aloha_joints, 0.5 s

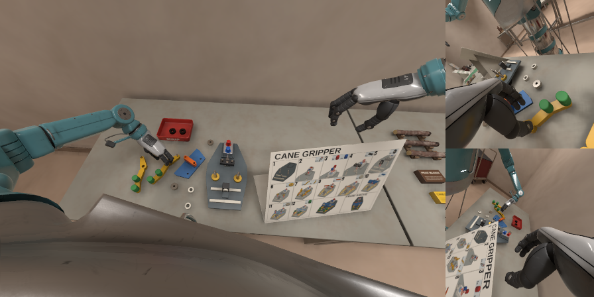R joints 86 57 -74 100 110 -70 -39, 464 -210 1112, 1 0 -100, 19 98 0, 44, tips 15 17 124, 24 76 125, 7 76 125. L joints 33 63 -55 82 108 -66 -99, 355 350 831, 0 0 -100, 14 99 0, 35, tips 15 -22 124, 24 -72 125, 6 -72 126. Torso joints 383. Base. Head 16 57. Camera 111 19 1425, 52 15 -84, 27 -96 0
[0.581, 1.093, -0.968, 1.440, 1.888, -1.147, -1.729, 0.36, 0.015, -0.022, 0.124, 0.024, -0.072, 0.125, 0.006, -0.072, 0.126, 1.494, 0.990, -1.288, 1.738, 1.911, -1.220, -0.689, 0.46, 0.015, 0.017, 0.124, 0.024, 0.076, 0.125, 0.007, 0.076, 0.125, 0.383, 0.000, 0.000, 0.000, 0.278, 1.001]

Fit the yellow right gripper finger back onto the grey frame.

[0.592, 1.001, -1.024, 1.276, 1.896, -1.131, -1.849, 0.36, 0.016, -0.022, 0.124, 0.024, -0.071, 0.125, 0.006, -0.072, 0.126, 1.495, 0.991, -1.287, 1.739, 1.912, -1.221, -0.688, 0.45, 0.015, 0.017, 0.124, 0.024, 0.076, 0.125, 0.007, 0.077, 0.125, 0.382, 0.000, 0.000, 0.000, 0.278, 1.001]
